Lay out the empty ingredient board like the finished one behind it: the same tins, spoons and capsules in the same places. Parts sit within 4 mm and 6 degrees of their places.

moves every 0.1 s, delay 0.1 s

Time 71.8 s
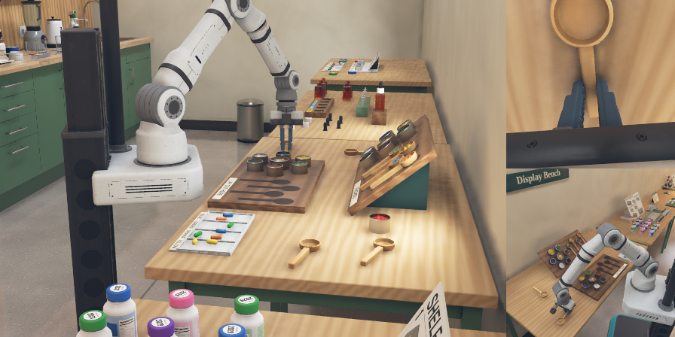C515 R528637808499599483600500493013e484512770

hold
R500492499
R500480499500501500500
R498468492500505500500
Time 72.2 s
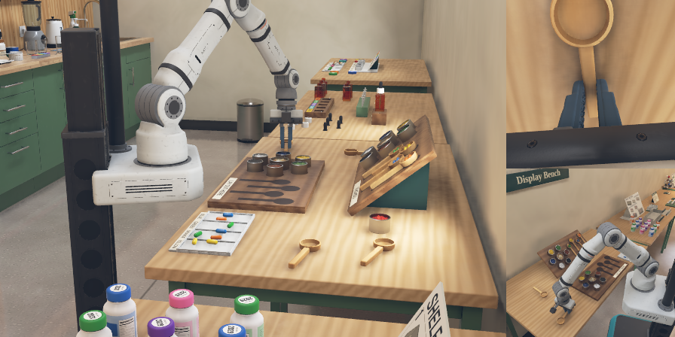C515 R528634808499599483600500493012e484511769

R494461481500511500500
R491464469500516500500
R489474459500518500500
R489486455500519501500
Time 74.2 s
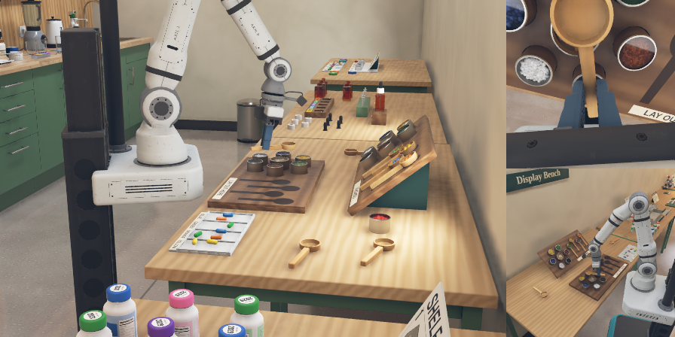C515 R507617725484599498514500401012e461484720

R488504454500518500500
R489511455499517500500
R490519458499516501500
R493524468499513501500
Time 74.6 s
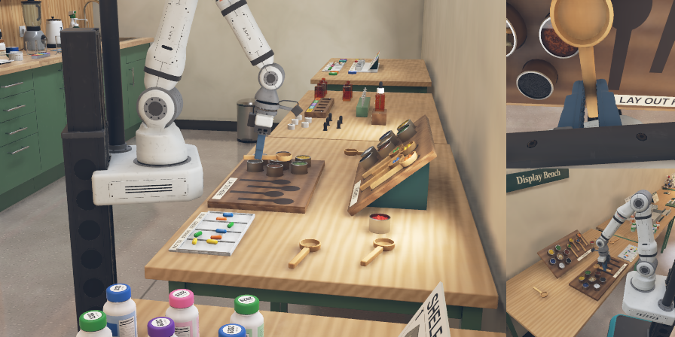C515 R503620708484599502490501400012e460484714

R497525482499508500500
R499519493499504500500
hold
hold
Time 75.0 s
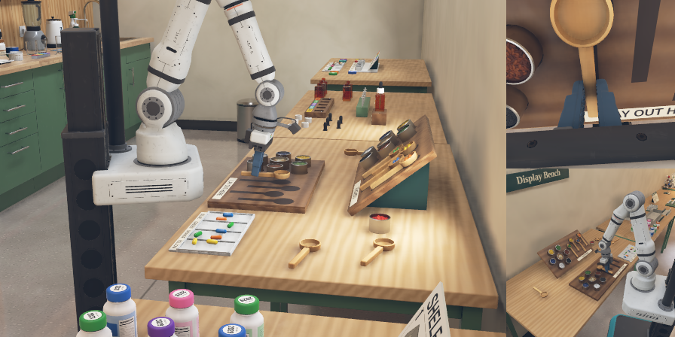C515 R501629701483598503479500402012e471488708

hold
R500500500
R500502500
R500505500
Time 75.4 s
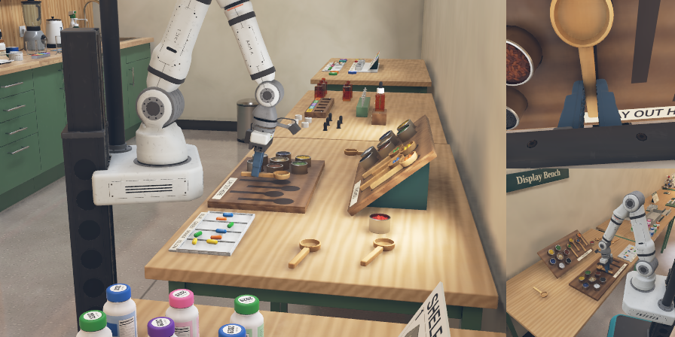C515 R501629701483599503479500402012e471488708

R500507500
R500507500
R500505500
hold
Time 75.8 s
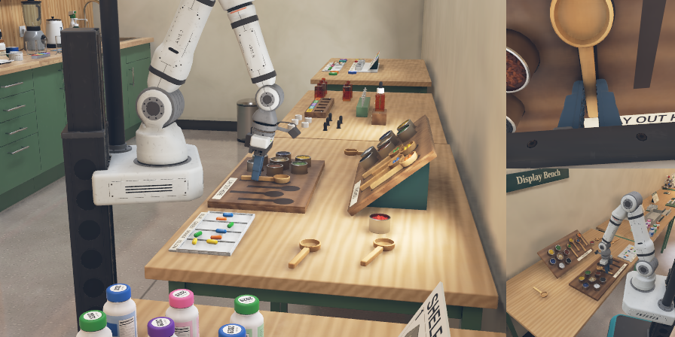C515 R501632701483598503479500402012e474489708

hold
R500501500500500499516
hold
hold
hold
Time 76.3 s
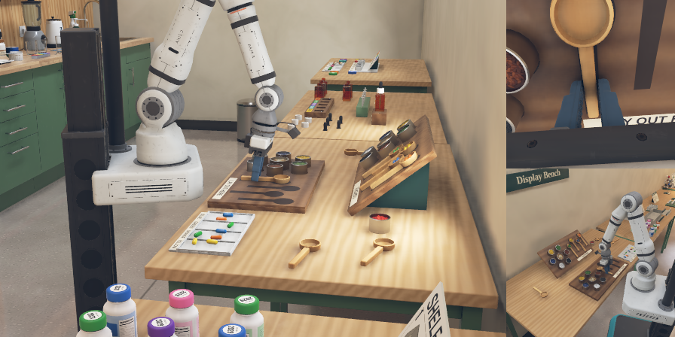C515 R501632701484599503479500402021e474489708

hold
hold
R501493500
R502480501500498500500
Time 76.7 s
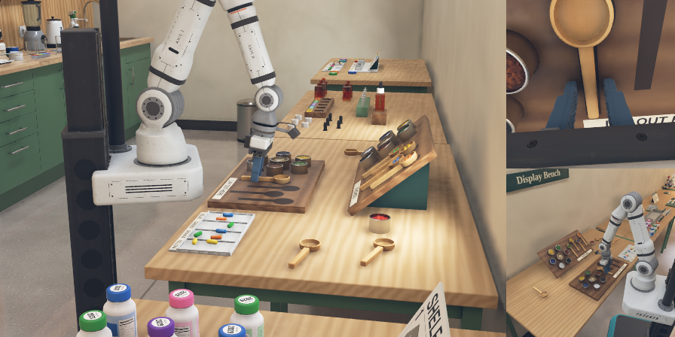C515 R501631701484599503479500402028e473489708

R509471508500491500500
R521470520500481499500
R532477529500474499500
R537486533500470499500
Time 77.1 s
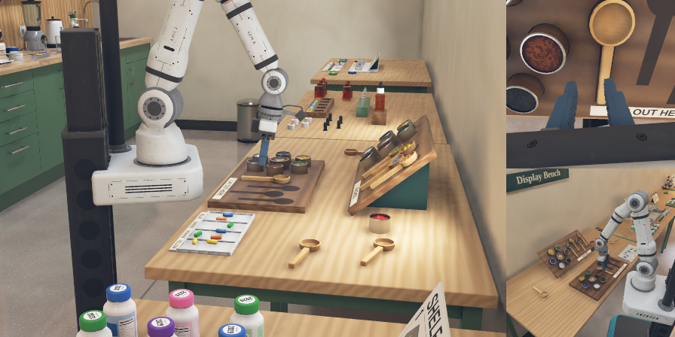C515 R508621707485599500499500400028e465485712

R538494533501469499500
R538498532501469498500
R536500532501468498500
R534500531501468498500
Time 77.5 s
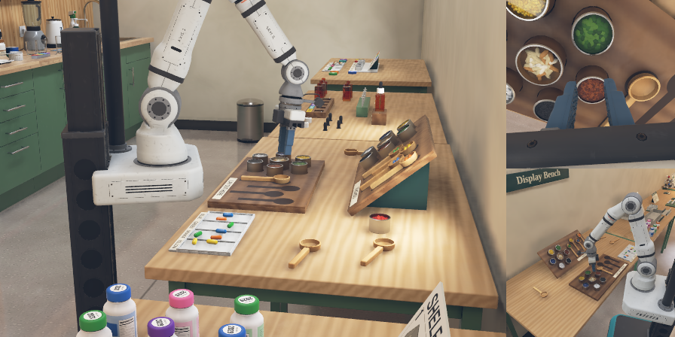C515 R526618723489599493550500413028e473488721

R534500529502468498500
R533500529502468499500
R532500529502469499500
R532500528502469499500
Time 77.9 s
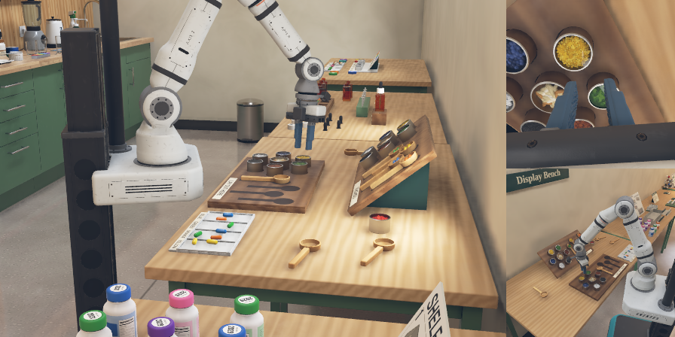C515 R540618736494599491584501446028e481492727

R531500527502468499500
R531500528502468499500
R531500529502468499500
R531500529502468499500
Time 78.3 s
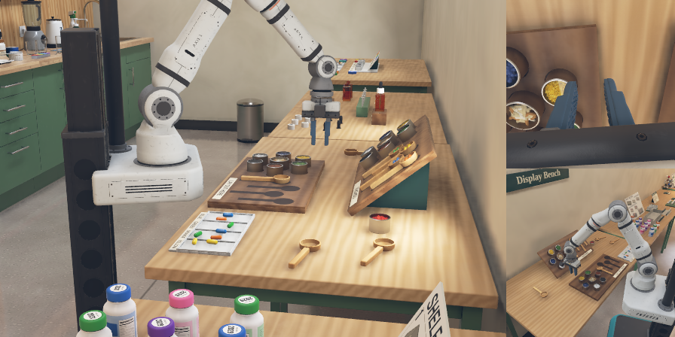C515 R552618747498600492599501486028e486496731

R531500529502468499500
R532500529502469500500
R532500529502469500500
R532500530502468500500
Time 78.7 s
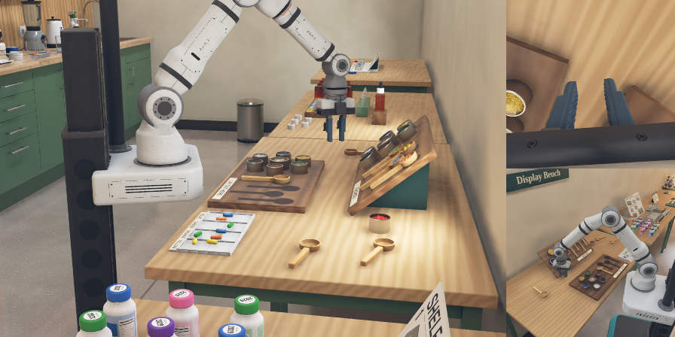C515 R566618760501600495594501533028e494502737

R533499531502468501500
R534499532502468501500
R536501533502468501500
R537503534502468501500
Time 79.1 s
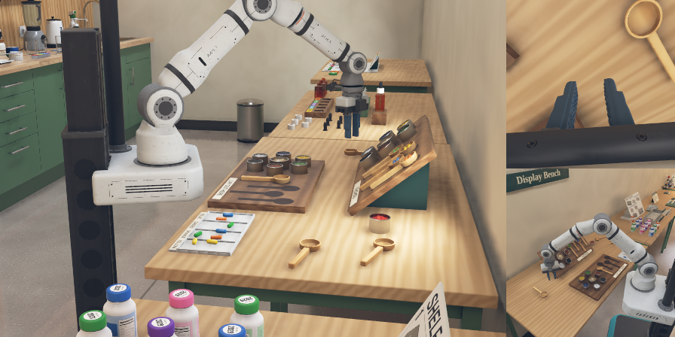C515 R580618773501600498568501573028e503512743

R536509534501470501500
R534517532501472500500
R527522525501477500500
R516524515501485500500
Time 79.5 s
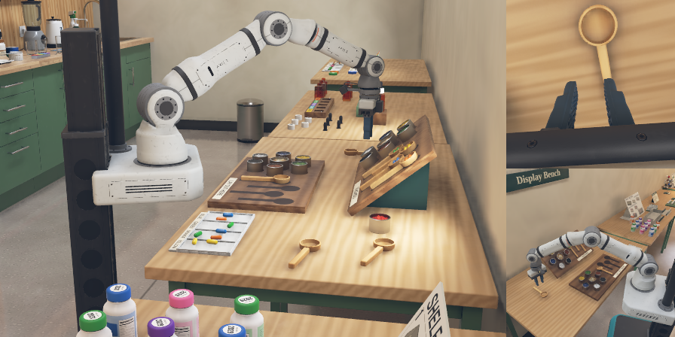C515 R597625789500600500527500596028e516535753

R507518507501493500500
R502508502
hold
hold
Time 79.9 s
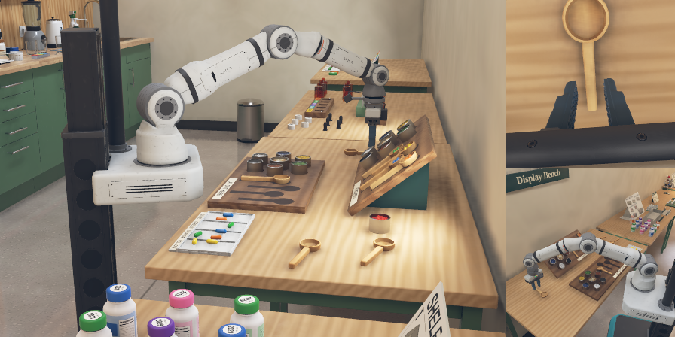C515 R598630791499600501521499598028e518540754

hold
R500509500499501500500
R500518500499502500500
R500520499
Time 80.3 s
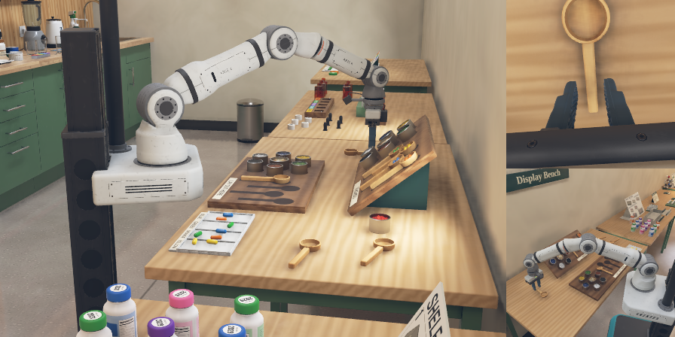C515 R598634791499600500523500597028e519542755

R500514498
R500507499
hold
hold
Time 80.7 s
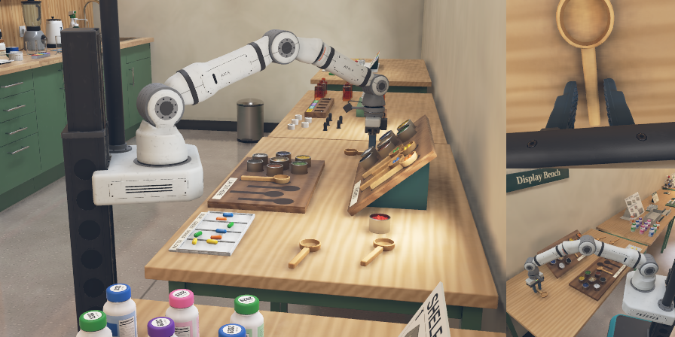C515 R599638790499600500523500597028e520544755

hold
R500500500
R500500500500500500481
hold
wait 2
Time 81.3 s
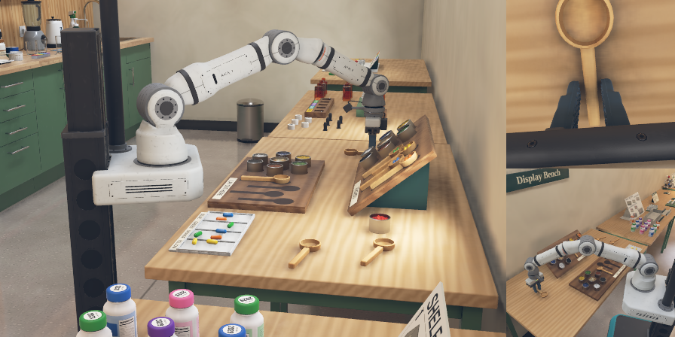C515 R599638790499600500523500597018e520544755

hold
hold
R499497500500500500496
R499486499500502500500
R497473497500505500500
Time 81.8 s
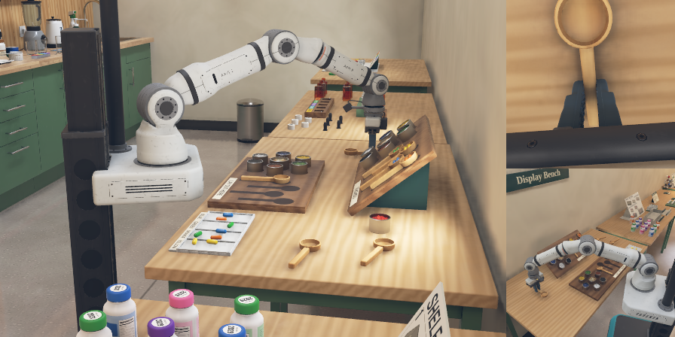C515 R598637790499600500523500597012e520544755

R490462489500513500500
R482459480500521500500
R473467470500526500500
R467479463500529500500
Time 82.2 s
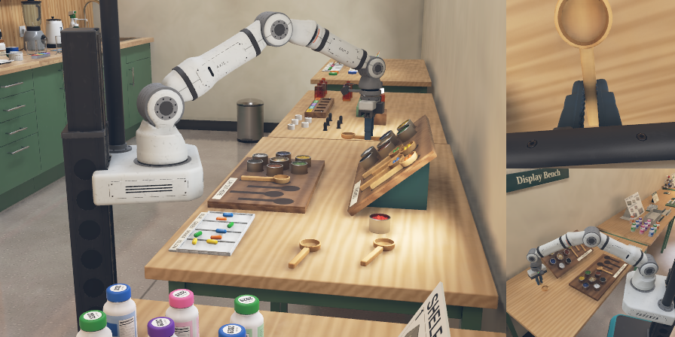C515 R591620782500600500550500587012e512525749

R465490459500531501500
R465495459500532501500
R466499460500532501500
R466500462499532500500
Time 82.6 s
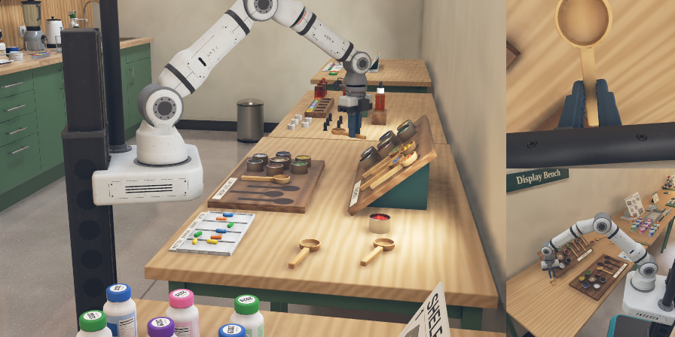C515 R578617767500600501581500559012e504512741

R467500463499532500500
R468499464500533501500
R469500464500533501500
R469500464500532500500
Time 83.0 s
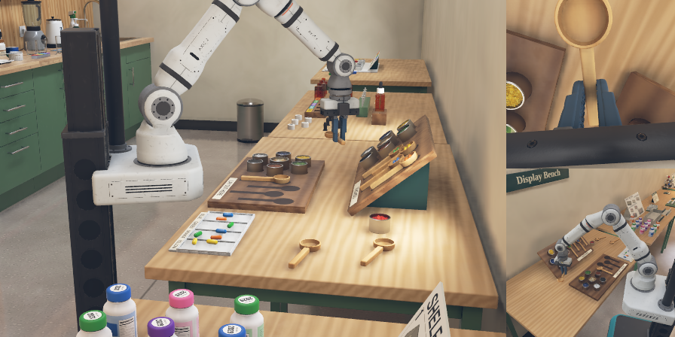C515 R562617748500600501600500507012e492500730

R469500465500532500500
R469499465500533501500
R470500465499532501500
R470500465499532500500
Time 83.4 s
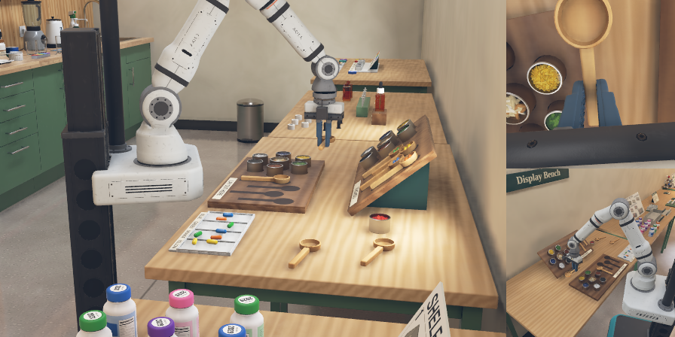C515 R551617735500600501594500465012e485495725

R469500465500532500500
R468499464500533501500
R468500463500533501500
R467500462499532500500
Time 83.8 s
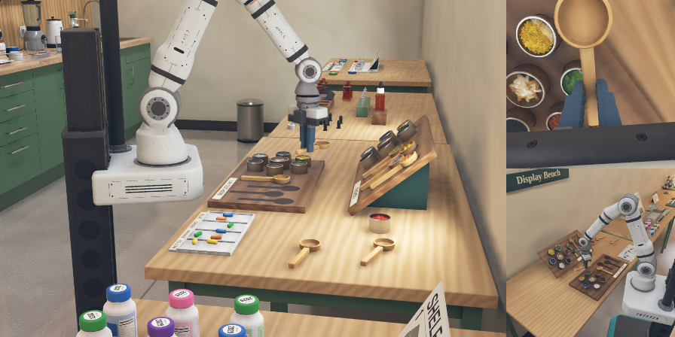C515 R536617717500600501561501421012e473488716

R466500461499532500500
R465500460500532500500
R464502459500531501500
R464506459500530501500
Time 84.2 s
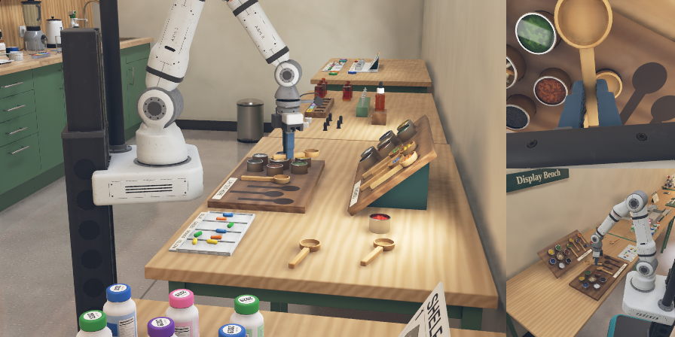C515 R522617702501600501523501403012e466486712

R468515462499527501500
R473523468499523500500
R482525479499516500500
R491523490499509500500
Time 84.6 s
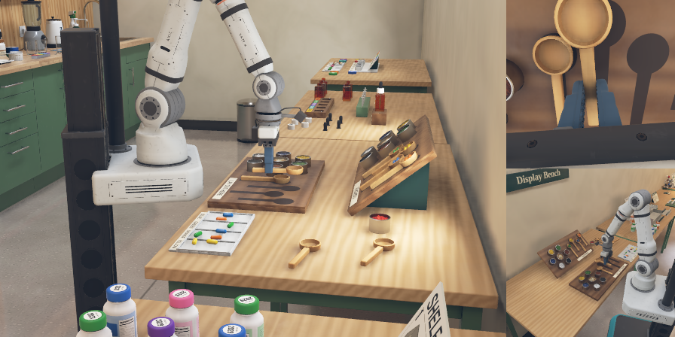C515 R509626686501600501483501402012e465486704

R498514497500504500500
R500505499
hold
hold
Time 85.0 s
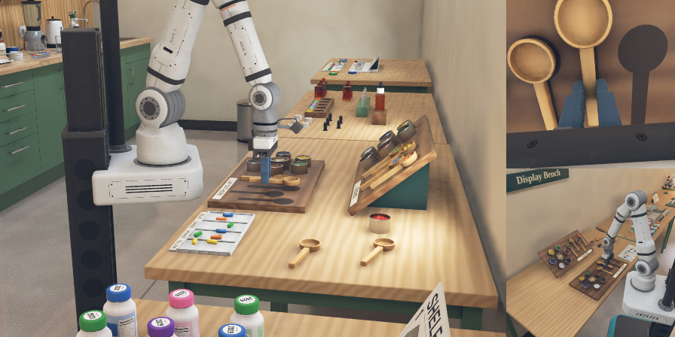C515 R508630685501600500479501402012e469488702

R500503500
R500505500499500501500
R501507500
R501507500
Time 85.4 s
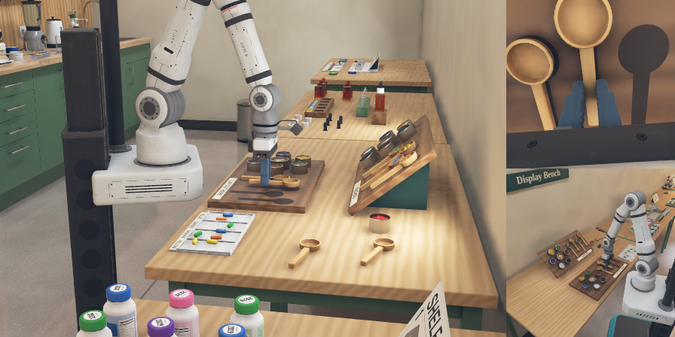C515 R508631685500600500479500402012e470488701

hold
hold
hold
R500500500500499500516
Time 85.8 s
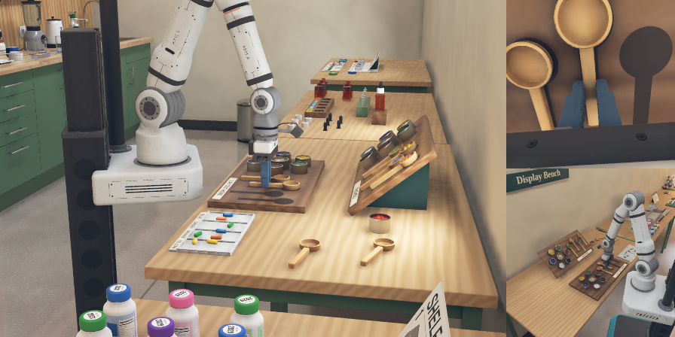C515 R508633685500600500479500402012e472489701

hold
hold
hold
hold
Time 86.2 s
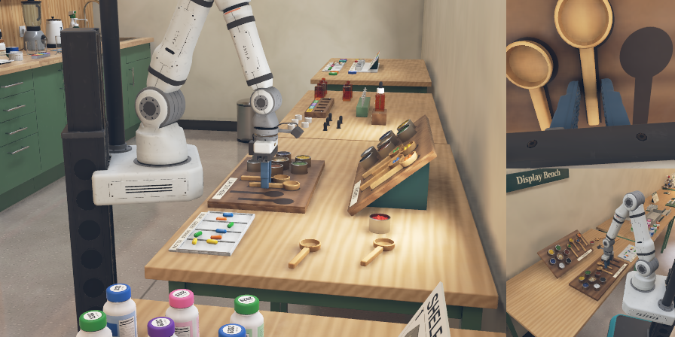C515 R508633685500600500480500402028e472489701

hold
R501494498
R502482495
R508477484500496500500
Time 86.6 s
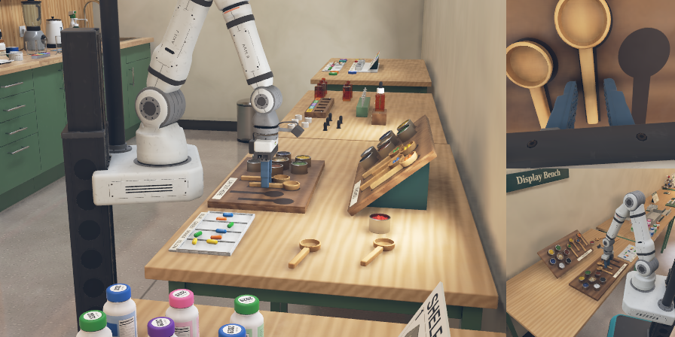C515 R509631685500600500480500402028e471489701

R516481468500492501500
R522489456501489502500
R524494452500487503500
R524497451500485502500
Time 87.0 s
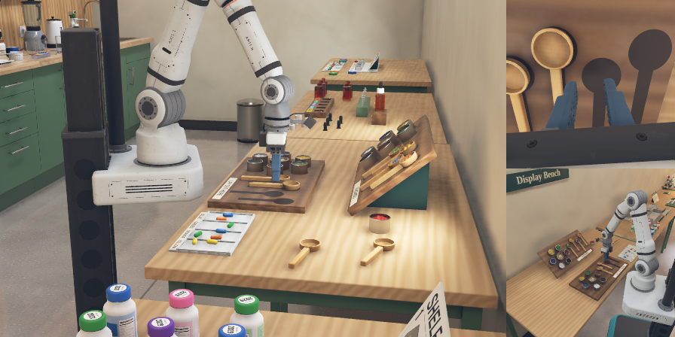C515 R516624670498600501493500400028e469488698

R524499451500484502500
R524500451499484502500
R524500451499483502500
R524500451499482502500
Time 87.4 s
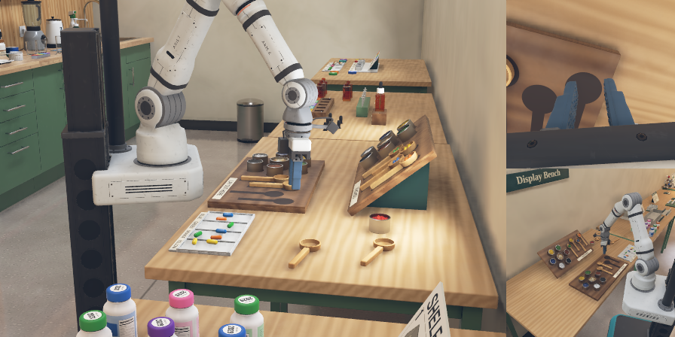C515 R528623646494600499520501402028e479497684

R524501451498482502500
R524500451498482502500
R524500451498482502500
R524500451498483502500
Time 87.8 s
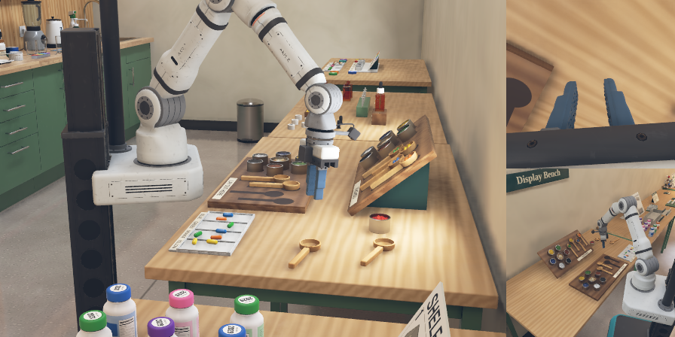C515 R537623628492600496543500410028e485504676

R524500451498483502500
R524500451498483502500
R524500451498483502500
R525500451498484501500
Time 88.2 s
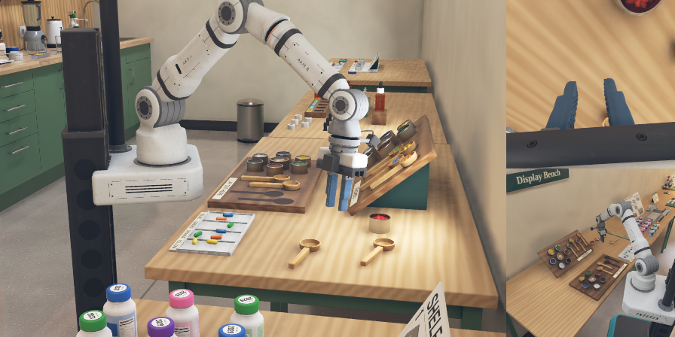C515 R549624604490599491567501426028e494520663

R525501451498485501500
R524503451498486501500
R524506453498487501500
R520510461498490500500
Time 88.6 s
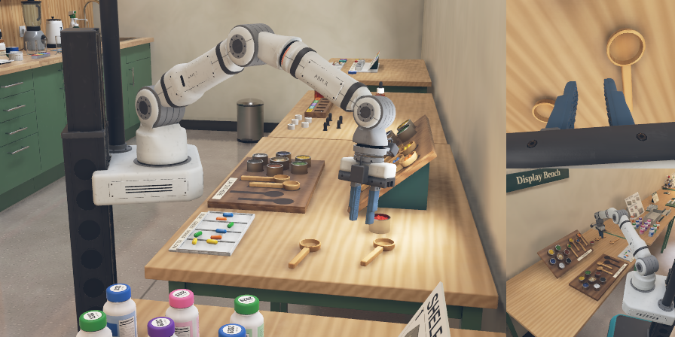C515 R559624585490599488580501440028e499535655

R514514473498494500500
R508512486
R504506495499499499500
hold
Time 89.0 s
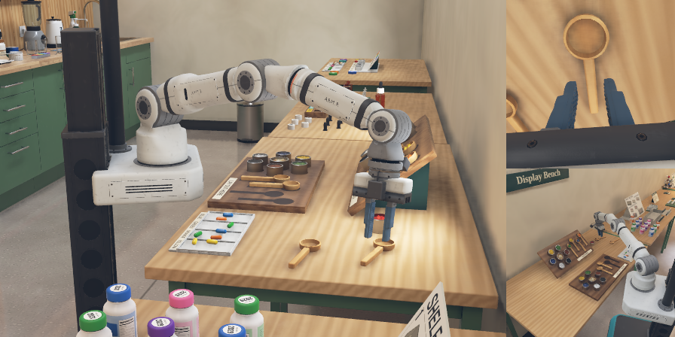C515 R564630575491599486585500447028e504555648

hold
R500500500
R499505500
R499514500500500501500
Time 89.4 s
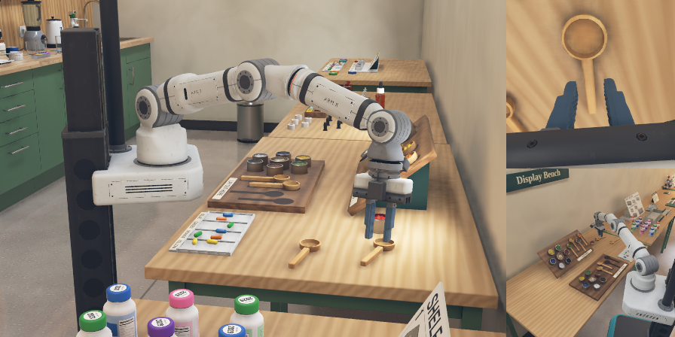C515 R564630575492599485585499447028e504555648

R499519501
R499518501
R499511501
hold
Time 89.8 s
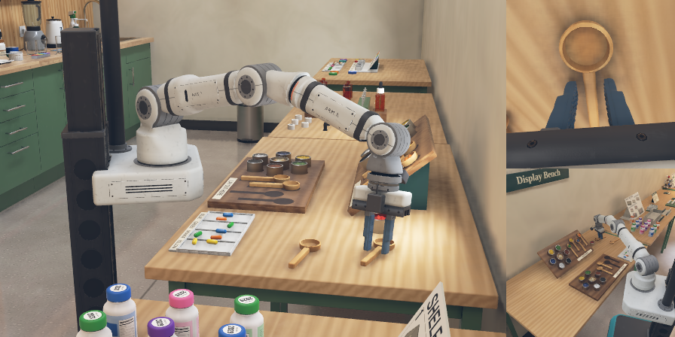C515 R563637575491598485585500447028e504558648

hold
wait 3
R500500500500500500481
hold
hold
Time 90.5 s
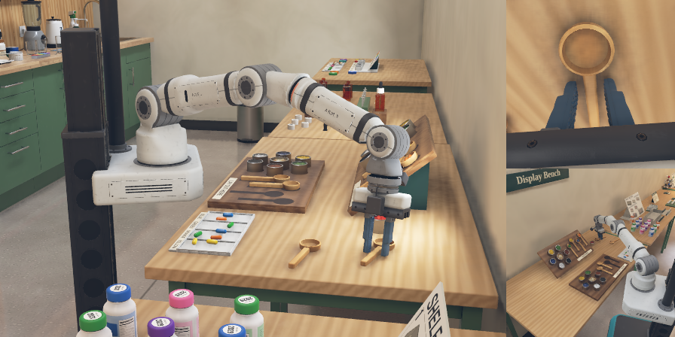C515 R563638575491598485585500447026e504558648

hold
hold
hold
R499493501500501500500
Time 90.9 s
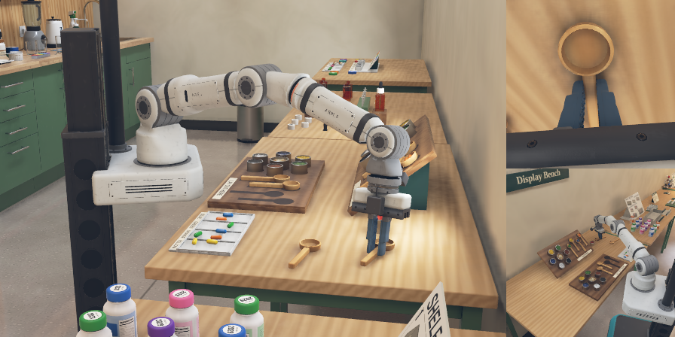C515 R563638575491598485585500447012e504558648

R498481502500501500496
R492473511500504500500
R482474526500510500500
R474480537500515500500
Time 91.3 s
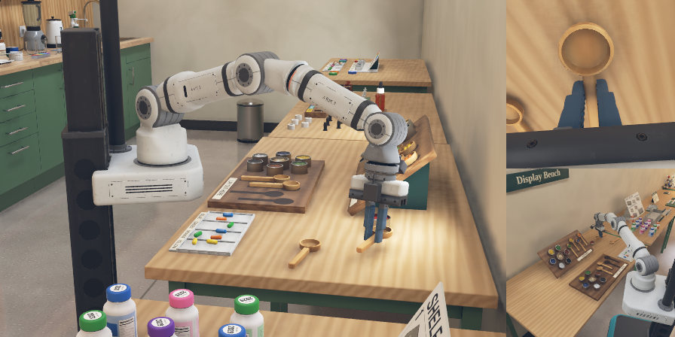C515 R561630579490598486582500443012e503551649

R471487542501517500500
R471495542501518500500
R471499541501518500500
R472499540501518501500
